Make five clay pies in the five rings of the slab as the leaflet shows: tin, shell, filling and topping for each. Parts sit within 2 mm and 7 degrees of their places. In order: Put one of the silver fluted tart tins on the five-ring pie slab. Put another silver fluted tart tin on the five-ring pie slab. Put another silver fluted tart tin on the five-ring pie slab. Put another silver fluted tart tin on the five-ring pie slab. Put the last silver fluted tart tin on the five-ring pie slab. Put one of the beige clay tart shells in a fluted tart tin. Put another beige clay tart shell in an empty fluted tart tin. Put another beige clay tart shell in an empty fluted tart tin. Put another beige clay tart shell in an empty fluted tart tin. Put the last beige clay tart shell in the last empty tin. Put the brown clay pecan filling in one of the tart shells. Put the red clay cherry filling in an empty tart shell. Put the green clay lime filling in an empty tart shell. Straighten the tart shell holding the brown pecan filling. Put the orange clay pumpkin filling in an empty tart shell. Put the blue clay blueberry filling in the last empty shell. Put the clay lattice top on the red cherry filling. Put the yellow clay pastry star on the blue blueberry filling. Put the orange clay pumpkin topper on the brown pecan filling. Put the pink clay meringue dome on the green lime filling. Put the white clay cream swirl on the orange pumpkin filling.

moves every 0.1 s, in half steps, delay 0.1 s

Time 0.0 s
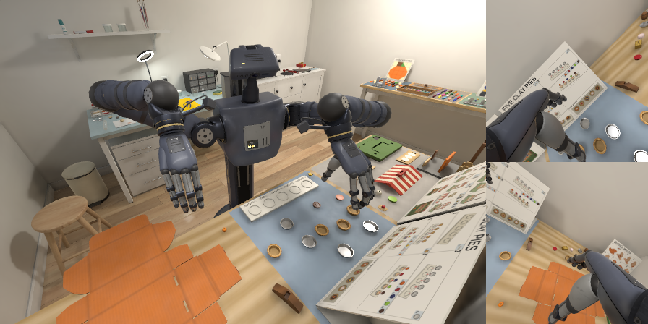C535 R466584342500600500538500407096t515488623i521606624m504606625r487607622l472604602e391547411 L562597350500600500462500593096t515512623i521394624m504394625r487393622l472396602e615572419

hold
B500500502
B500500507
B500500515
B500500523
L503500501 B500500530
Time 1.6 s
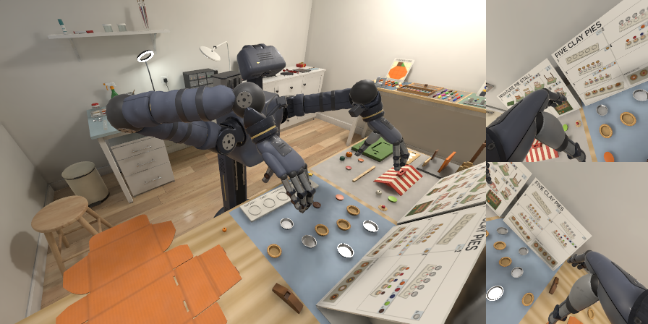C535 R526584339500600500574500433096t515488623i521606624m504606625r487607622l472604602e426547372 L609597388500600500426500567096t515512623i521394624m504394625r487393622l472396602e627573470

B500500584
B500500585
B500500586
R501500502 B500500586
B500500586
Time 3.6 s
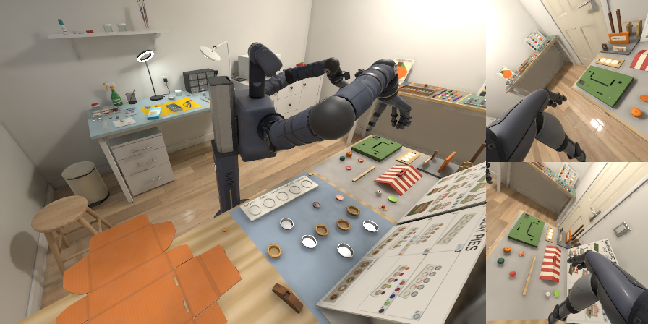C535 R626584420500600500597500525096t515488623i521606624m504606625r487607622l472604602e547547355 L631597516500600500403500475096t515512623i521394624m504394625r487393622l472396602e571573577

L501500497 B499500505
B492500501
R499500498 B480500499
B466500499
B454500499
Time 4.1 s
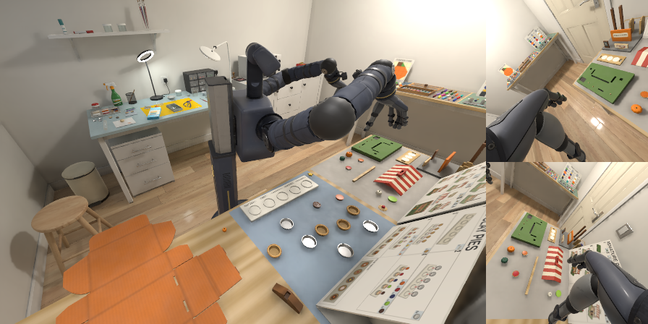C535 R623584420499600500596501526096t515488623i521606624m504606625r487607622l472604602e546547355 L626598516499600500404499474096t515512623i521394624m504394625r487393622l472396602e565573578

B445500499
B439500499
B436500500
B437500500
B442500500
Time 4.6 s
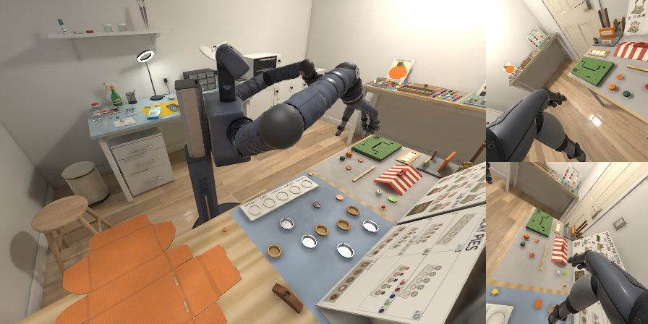C535 R592584411500600500597500526096t515488623i521606624m504606625r487607622l472604602e517547347 L596597508500600500403500474096t515512623i521394624m504394625r487393622l472396602e537573570

B450500500
B460500500
B472500500
B486500499
B496500496
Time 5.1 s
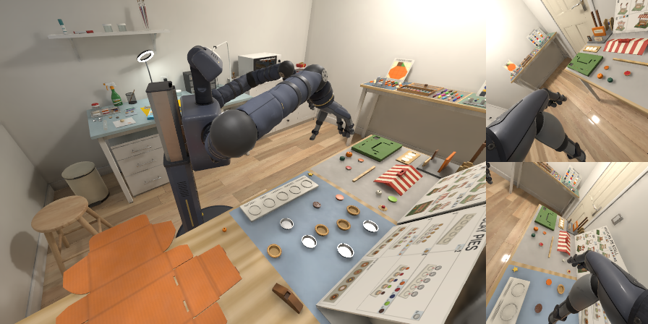C535 R570584406500600500597500526096t515488623i521606624m504606625r487607622l472604602e494547341 L574596502500600500403500474096t515512623i521394624m504394625r487393622l472396602e514573563

B500500487
B501500475
R497498497 B501500463
R496498495 L496498495 B500500452
R499500496 L499500496 B500500443
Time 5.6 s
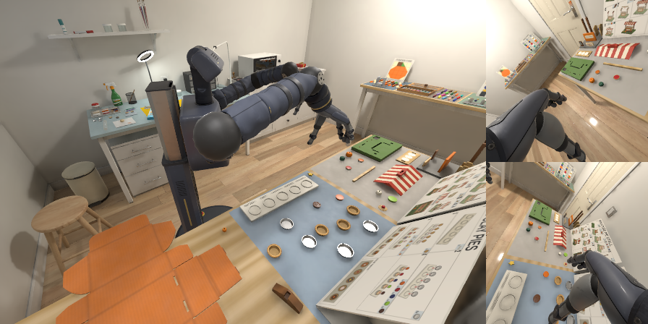C535 R566584396500600500598500518096t515488623i521606624m504606625r487607622l472604602e485547338 L578597491500600500402500482096t515512623i521394624m504394625r487393622l472396602e519573559

L501500497 B500500435
R499500498 L501500497 B500500429
R497500499 B500500424
B500500421
B500500420
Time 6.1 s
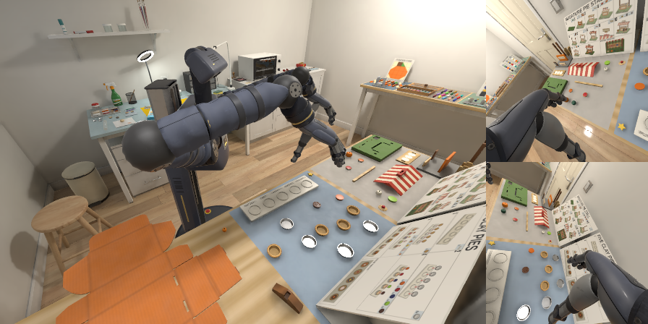C535 R543584364500600500599500490096t515488623i521606624m504606625r487607622l472604602e447548331 L582597452500600500401500510096t515512623i521394624m504394625r487393622l472396602e546573531

B500500421
B500500424
B500500428
B500500434
B500500442
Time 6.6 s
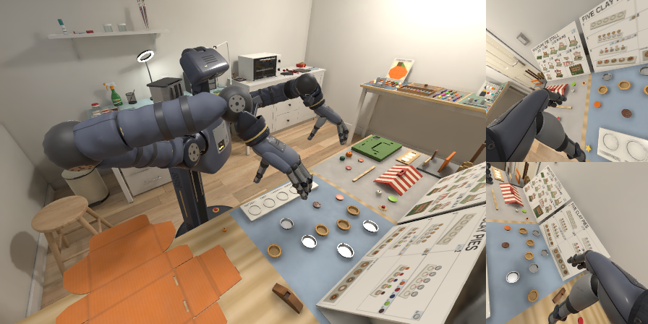C535 R517584342500600500594500465096t515488623i521606624m504606625r487607622l472604602e419548334 L576597418500600500406500535096t515512623i521394624m504394625r487393622l472396602e561572507

B500500451
B500500462
R503500501 L501500504 B500500473
B500500485
R503498503 L501500504
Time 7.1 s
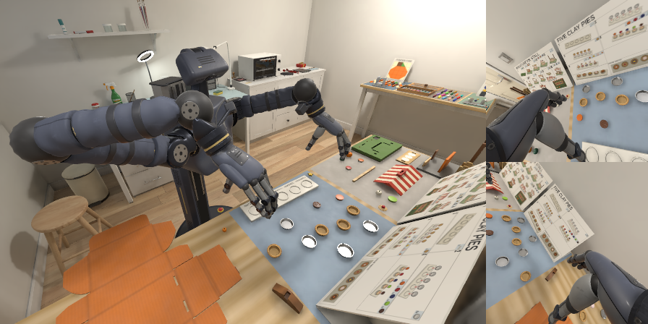C535 R499584333500600500587500452096t515488623i521606624m504606625r487607622l472604602e398548340 L569597399500600500413500548096t515512623i521394624m504394625r487393622l472396602e567572487

hold
hold
R500500500
hold
hold
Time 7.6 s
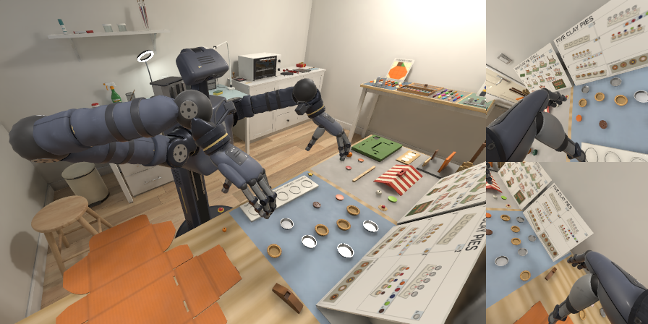C535 R499584333500600500587500451096t515488623i521606624m504606625r487607622l472604602e398547341 L569597399500600500413500549096t515512623i521394624m504394625r487393622l472396602e567573486

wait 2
Ri501500500r500494501l500499500
Ri502500500m501500500r500467498l501482507
Rm502500500r502439474l505451500
Ri502500500m502500500r502446453l507438474
Rr504472453l505458454
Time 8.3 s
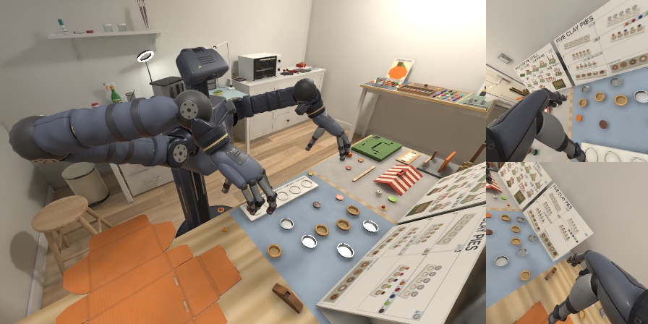C535 R499584333500600500587500451096t515488623i523605624m505606625r487554607l474566607e398547341 L569597399500600500413500549096t515512623i521394624m504394625r487393622l472396602e567573486

Rr502494474l503486460
Rr500499492l500501483
Rr500500494l501500495
Rl501500498 L501500502
Rr500500498 L501500508
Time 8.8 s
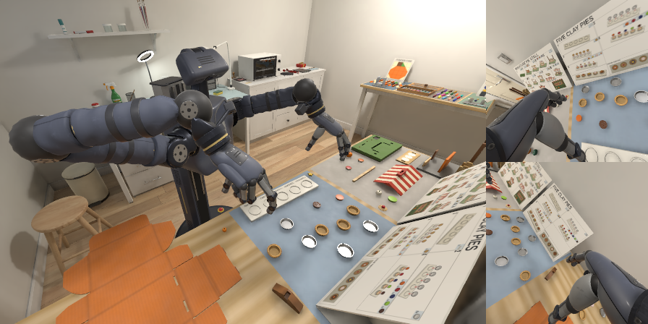C535 R499584333500600500587500451096t515488623i524605624m506606625r490540568l479539561e398547341 L569597399500600500413500549096t515512623i521394624m504394625r487393622l472396602e567573486

Rr500500499 L502502518
Rl500500499 L503504531500498500500
L505508547500496500500
L506510564500496500500
L508512580500496500500
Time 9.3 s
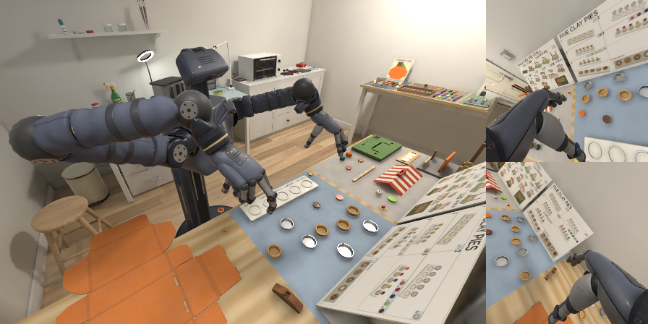C535 R499584333500600500587500451096t515488623i524605624m506606625r490540566l479539560e398547341 L570598407500600500412500547096t515512623i521394624m504394625r487393622l472396602e568574492

L511514594500496500500
L511514600501494502500e492516599
L512514602501494502500
L512514602
L511516600502496499500
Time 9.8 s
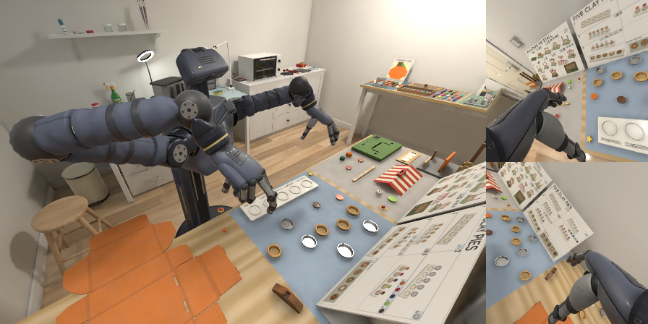C535 R499584333500600500587500451096t515488623i524605624m506606625r490540566l479539559e398547341 L573602432500600499410500543096t515512623i521394624m504394625r487393622l472396602e568579516

L509516601502494499500
L510514603501494502500
L512514602501494502500
L512514602500494500500
L511516600502494499500
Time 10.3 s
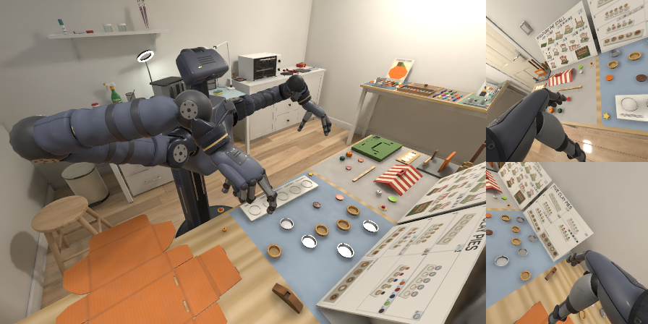C535 R499584333500600500587500451096t515488623i524605624m506606625r490540566l479539559e398547341 L577606459500600500408500539096t515512623i521394624m504394625r487393622l472396602e557586543

L511516600500494500500
L511514600500494500500
L510514603501494502500
L510514603500494500500
L512516602500494500500
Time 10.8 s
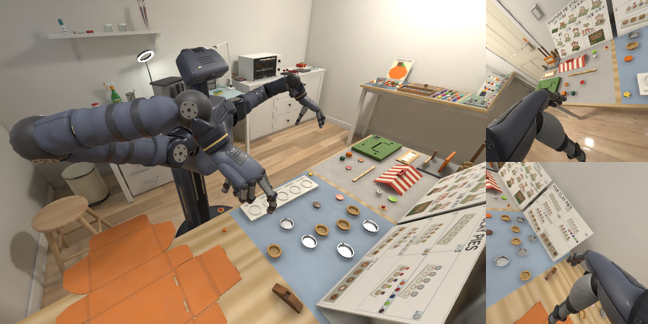C535 R499584333500600500587500451096t515488623i524605624m506606625r490540566l479539559e398547341 L581611489500600499406500533096t515512623i521394624m504394625r487393622l472396602e531591569

L511514594502496499500e418508543
L507512578502496499500e436510528
L506508557500496500500
L504506541
L503504525
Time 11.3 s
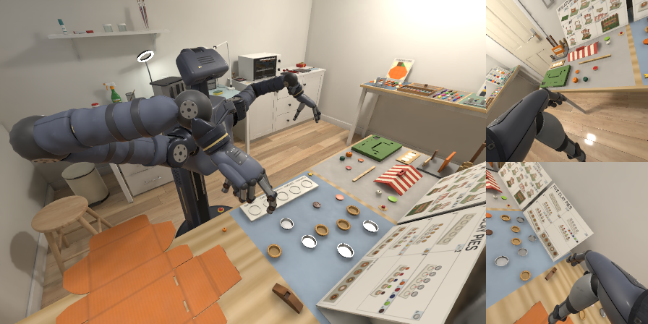C535 R499584333500600500587500451096t515488623i524605624m506606625r490540566l479539559e398547341 L583613507500600500405500530096t515512623i521394624m504394625r487393622l472396602e516592576

hold
hold
hold
hold
L500500500
B500500509
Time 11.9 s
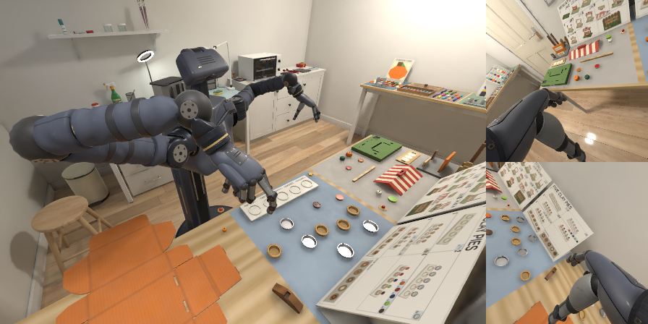C535 R499584333500600500587500451096t515488623i524605624m506606625r490540566l479539559e398547341 L583614509500600500405500530096t515512623i521394624m504394625r487393622l472396602e513593577

B500500525
R503500501 L501500502 B500500538
B500500537
B500500523
hold
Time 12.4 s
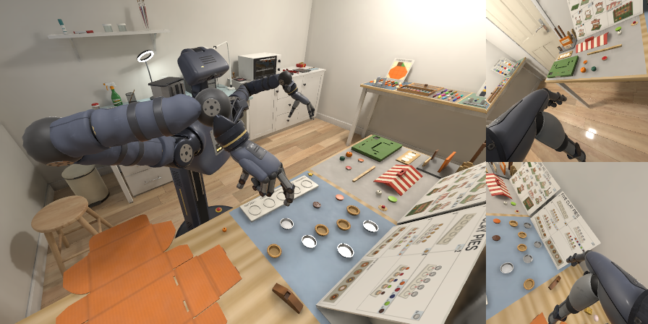C535 R510584338500600500591500459096t515488623i524605624m506606625r490540566l479539559e408547337 L578614521500600500402500521096t515512623i521394624m504394625r487393622l472396602e502593582

R497500497 L499498496
R497500497
hold
hold
R499502496t500505501i500492501m500495500
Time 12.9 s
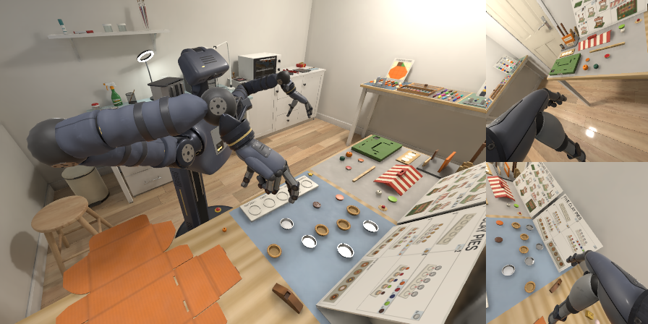C535 R511584339500600500592500460096t515488623i524605624m506606625r490540566l479539559e410547336 L577614523500600500402500520096t515512623i521394624m504394625r487393622l472396602e501593583

R496504489500502500500t500512501i500485501m500488500
R491510476500506500500t500512501i500486500m500488500
R485516465500510500500t500513500i500489500m500488500
R480522450500514500500t500511500i500495500m500489500
R474526435500518500500t500506500i500496500m500495500
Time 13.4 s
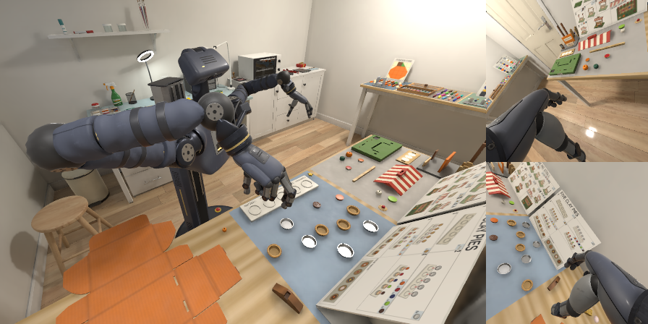C535 R509586335500600500590500457074t515502624i524589625m506593625r490540566l479539559e408550335 L577614523500600500402500520096t515512623i521394624m504394625r487393622l472396602e501593583

R469532420500522500500t500504500m500496500
R466538412498524501500t500506500i500497500
R464540409498524501500t500501500i500499500m500498500e478542491
R464538409498524501500e480532497
R464536409498524501500e481522501
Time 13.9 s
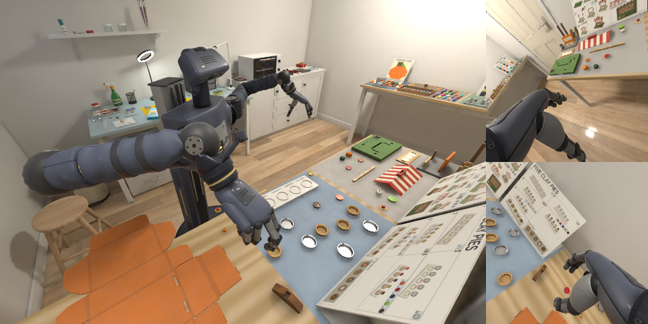C535 R501595314500600500580500440058t515511624i524584625m506585625r490540566l479539559e402563332 L577614523500600500402500520096t515512623i521394624m504394625r487393622l472396602e501593583

R464538409498524501500e484512504
R464538409498524501500
R464538409500526500500
R464538409500526500500
R464538409498524501500
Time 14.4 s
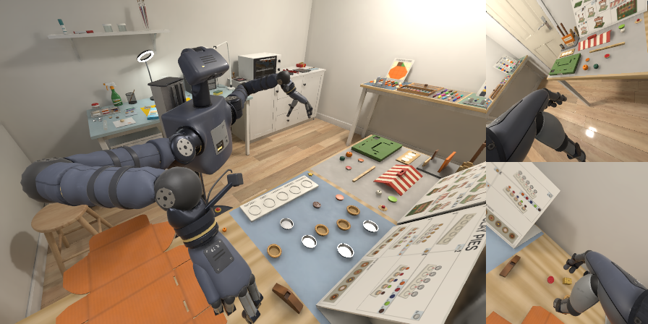C535 R491605290501600501565500424060t515509624i524584625m506585625r490540566l479539559e398567332 L577614523500600500402500520096t515512623i521394624m504394625r487393622l472396602e501592583

R464538409498524501500
R463538409498524501500
R464540409498524501500
R464538409498524501500
R464538409500524500500
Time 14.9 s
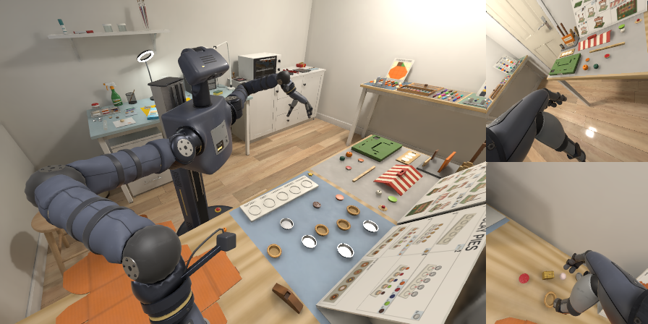C535 R481615266500600500546500411060t515509624i524584625m506585625r490540566l479539559e400571329 L577614523500600500402500520096t515512623i521394624m504394625r487393622l472396602e501592583

R467538410500524500500
R467538410498526501500
R467536410496524501500
R466532414498522501500
R468532424500522500500
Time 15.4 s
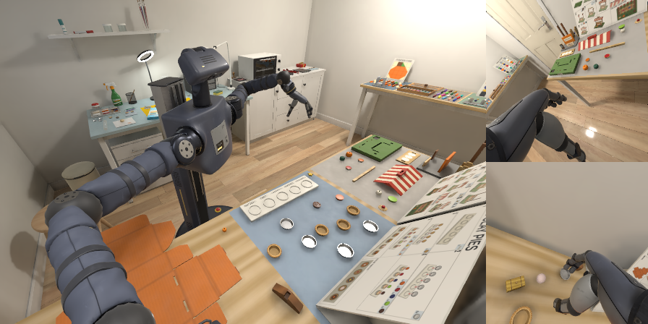C535 R471625242500600500526500403060t515509624i524584625m506585625r490540566l479539559e408585323 L577614523500600500402500520096t515512623i521394624m504394625r487393622l472396602e501592583

R479530442500518500500
R486520456498512501500
R490510474498508501500
R495506487
R500504494
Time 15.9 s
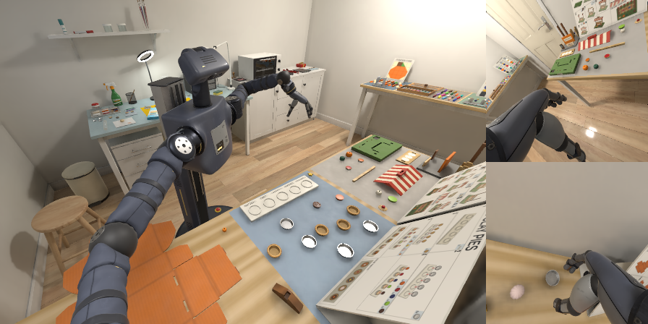C535 R465632228500600501512501401060t515509624i524584625m506585625r490540566l479539559e423604319 L577614523500600500402500520096t515512623i521394624m504394625r487393622l472396602e501592583

hold
hold
R500498500
hold
hold
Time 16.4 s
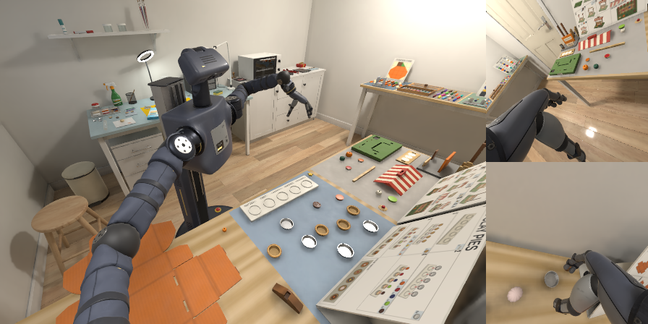C535 R465632227500600500512500401060t515509624i524584625m506585625r490540566l479539559e424604319 L577614523500600500402500520096t515512623i521394624m504394625r487393622l472396602e501592583

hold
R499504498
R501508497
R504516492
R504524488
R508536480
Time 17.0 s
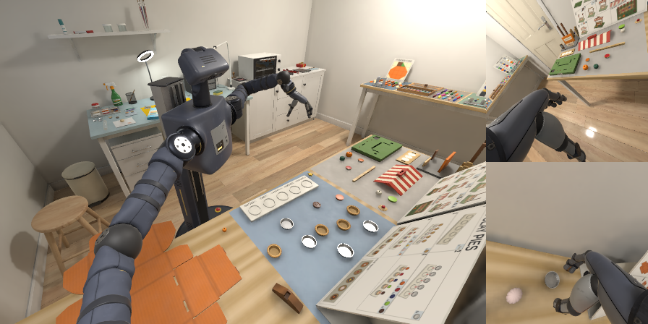C535 R465635225500600500512500401060t515509624i524584625m506585625r490540566l479539559e425605318 L577614523500600500402500520096t515512623i521394624m504394625r487393622l472396602e501592583

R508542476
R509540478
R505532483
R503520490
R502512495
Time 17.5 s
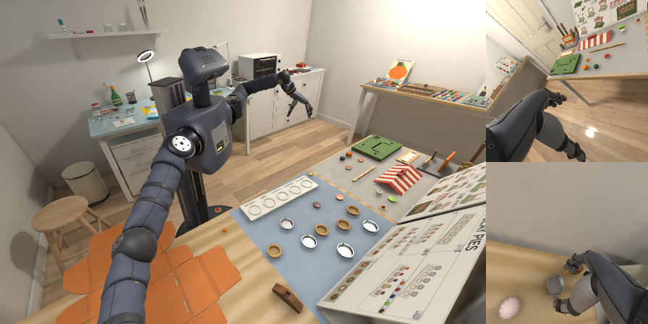C535 R467644220500600501512501401060t515509624i524584625m506585625r490540566l479539559e433608318 L577614523500600500402500520096t515512623i521394624m504394625r487393622l472396602e501592583

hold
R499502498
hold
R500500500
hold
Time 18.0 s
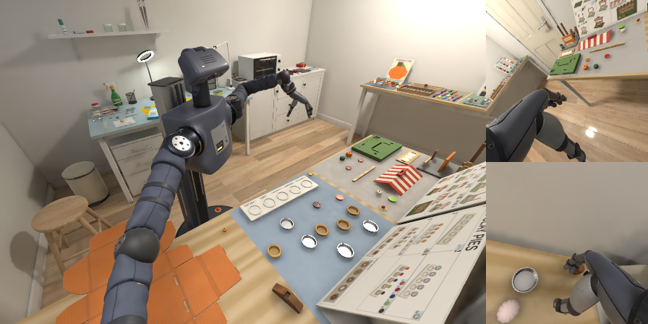C535 R467645220500600500512500401060t515509624i524584625m506585625r490540566l479539559e435608318 L577614523500600500402500520096t515512623i521394624m504394625r487393622l472396602e501592583

hold
R503500503
R508500505500502500500
R517500511500504500500
R527498516500506500500
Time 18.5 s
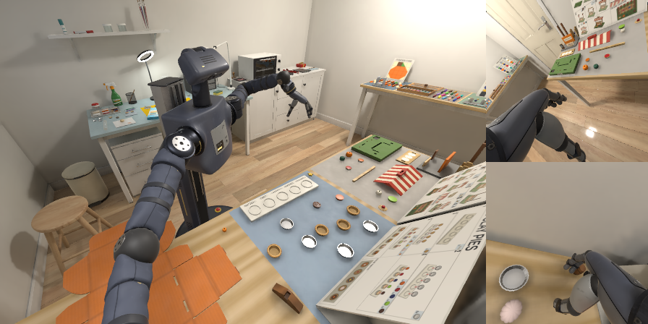C535 R468645220500600500511500401060t515509624i524584625m506585625r490540566l479539559e434608318 L577614523500600500402500520096t515512623i521394624m504394625r487393622l472396602e501592583

R542498523500508500500
R553500529500510500500
R557500532500510500500
R556498531500510500500
R548498525500510500500
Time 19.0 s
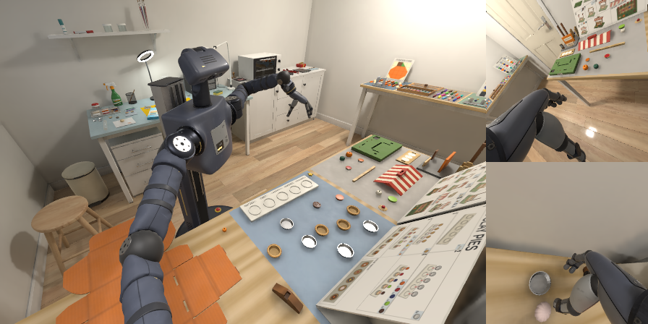C535 R480645227500600500503500400060t515509624i524584625m506585625r490540566l479539559e436611318 L577614523500600500402500520096t515512623i521394624m504394625r487393622l472396602e501592583

R537498519500508500500
R522500513
R512504509
hold
hold
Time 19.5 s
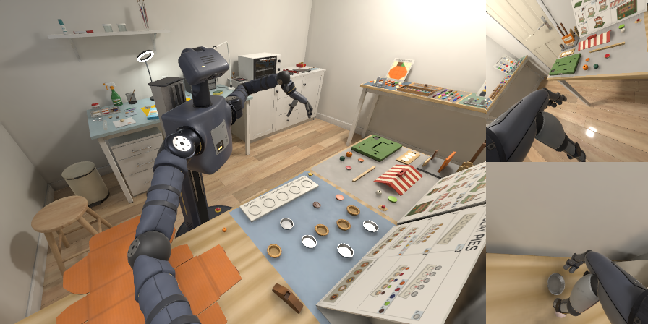C535 R488645231500600500498500400060t515509624i524584625m506585625r490540566l479539559e440613319 L577614523500600500402500520096t515512623i521394624m504394625r487393622l472396602e501592583

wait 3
R502502499
R505504496
R509506495
R508508497
R502510499500502500500
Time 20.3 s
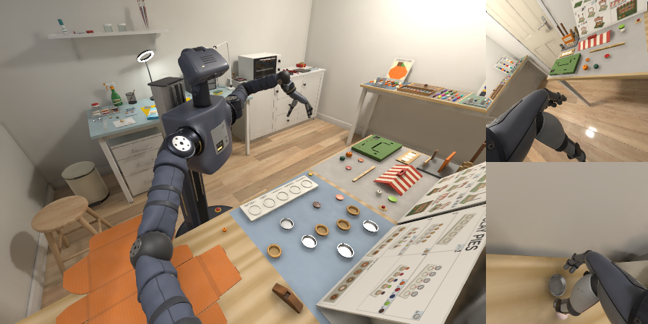C535 R489646230500600500498500400060t515509624i524584625m506585625r490540566l479539559e442613319 L577614523500600500402500520096t515512623i521394624m504394625r487393622l472396602e501592583

R498512501
R500512500
R500512500
R500512500
R500510500
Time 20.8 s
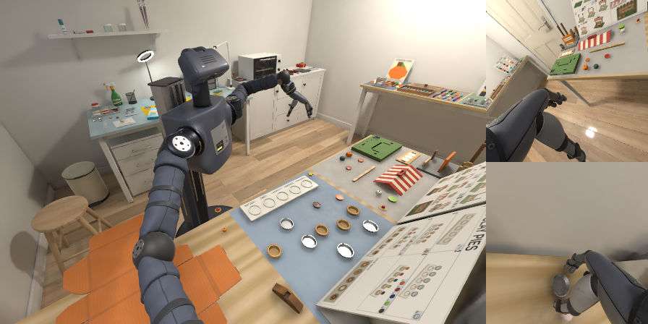C535 R489649230500600500497500400060t515509624i524584625m506585625r490540566l479539559e442614319 L577614523500600500402500520096t515512623i521394624m504394625r487393622l472396602e501592583

R500510500
R500512500
R500512500
R500512500
R500512500
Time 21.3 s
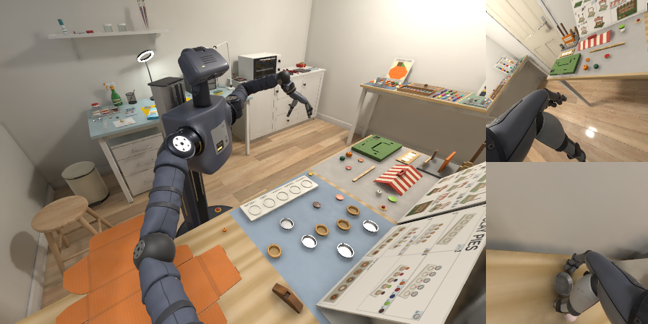C535 R489652230500600500497500400060t515509624i524584625m506585625r490540566l479539559e442615319 L577614523500600500402500520096t515512623i521394624m504394625r487393622l472396602e501592583

R500500500
hold
hold
hold
hold
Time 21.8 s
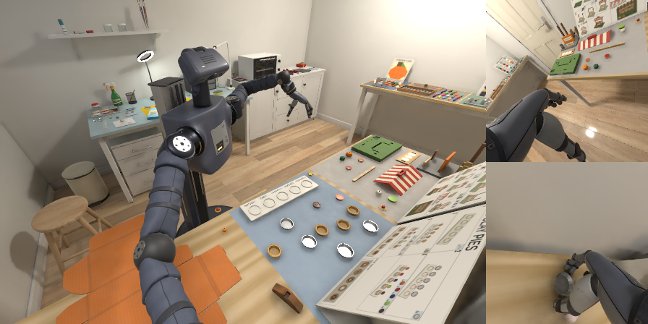C535 R489653230500600500497500400060t515509624i524584625m506584625r490540566l479539559e442615319 L577614523500600500402500520096t515512623i521394624m504394625r487393622l472396602e501592583

hold
Rt500502500i500497500m500497500
R501500502502498499500t500510500i500495500m500490500
Rt500510500i500495500m500490500
R500500500t500504500i500495500m500495500
Rt500503500i500495500m500497500
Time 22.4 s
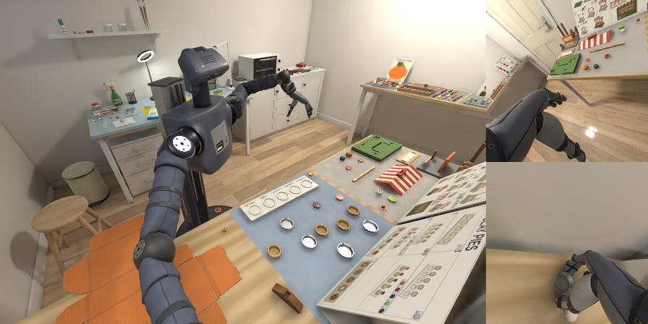C535 R489652230500600500498500400045t515518624i524579625m506576625r490540566l479539559e442615319 L577614523500600500402500520096t515512623i521394624m504394625r487393622l472396602e501592583

Rt499500500i500499500m500499500
Rt500502500m500498500r500500499l500500499
Ri499500500r500501498
Ri500499500m500498500l500501498
Rt500502500
R500496500m500498500r500500499
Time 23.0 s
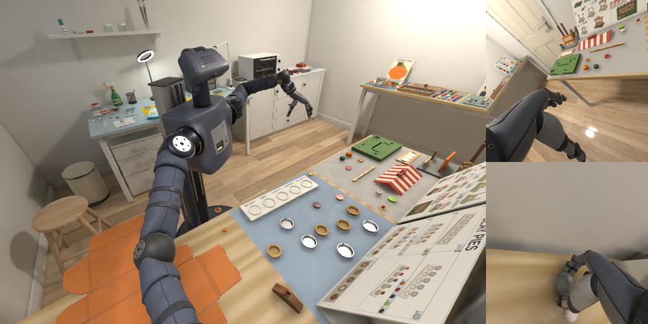C535 R489652230500600500498500400042t515518625i524576625m506574625r490541564l478539558e442615319 L577614523500600500402500520096t515512623i521394624m504394625r487393622l472396602e501592583

R500488500t500503500i500499500
R500472500500498500500m500497500
R501458504500496500500m500497499
R505442513500492500500
R510432528500486500500
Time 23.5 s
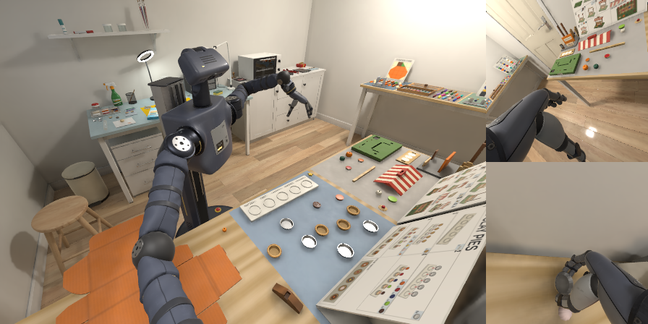C535 R489646231500600501500501400041t515518625i524576625m506574626r490541563l478540557e442614319 L577614523500600500402500520096t515512623i521394624m504394625r487393622l472396602e501592583

R520438554500482500500
R529452579500480500500
R534472594500480500500
R536488600501480502500
R539498601503478501500e463498503
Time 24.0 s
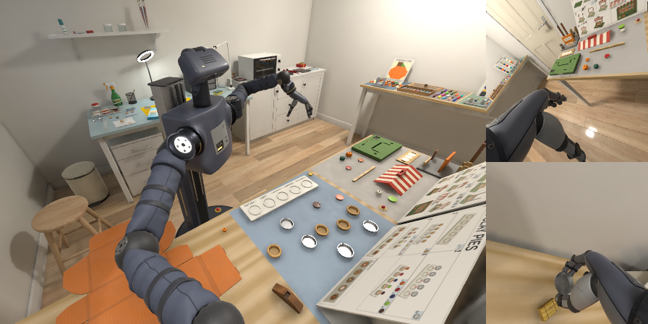C535 R497633249500600499517499401041t515518625i524575625m506574625r490541563l478540557e433613319 L577614523500600500402500520096t515512623i521394624m504394625r487393622l472396602e501592583

R540500603502478499500
R538500603502478499500
R538502603502480499500
R539502601503480501500
R540502603504478501500
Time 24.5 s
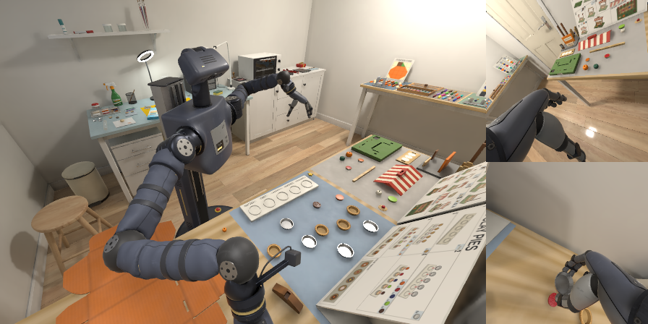C535 R507633275500600499535499406041t515518625i524575625m506574625r490541563l478540557e425613320 L577614523500600500402500520096t515512623i521394624m504394625r487393622l472396602e501592583

R539500601502478499500
R539500601502480499500
R539500601502480499500
R539500601502478499500
R539500601502478499500
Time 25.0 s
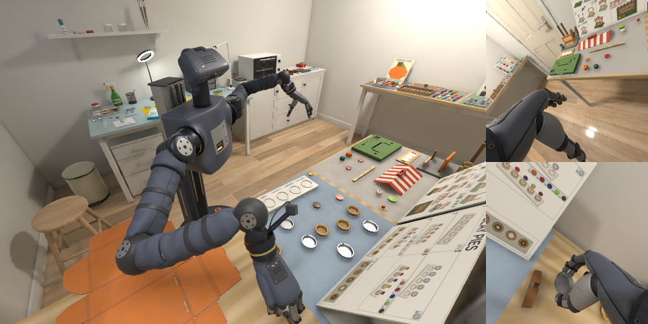C535 R518633302500600500553500415041t515518625i524575625m506574625r490541563l478540557e430618321 L577614523500600500402500520096t515512623i521394624m504394625r487393622l472396602e501592583

R539500601500480500500
R539500601501480502500
R539500601503478501500
R539500601502478499500e557510509
R539500601500480500500e557492505
